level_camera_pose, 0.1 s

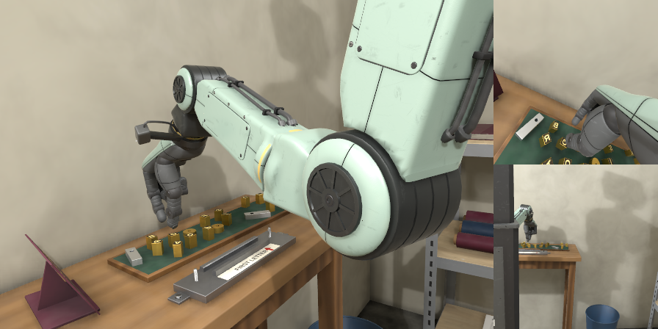R -162 221 683, -2 100 3, -61 -3 79, 9, tips 19 36 148, 21 76 150, 8 52 90, -14 49 80. Base. Camera 285, -1 19 98, 100 6 0
R459555421498600503439497579009t500500500i500500500m500500500r500500500 B500500500

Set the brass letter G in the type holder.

R460555420498600502445497584012t500498500i500501500
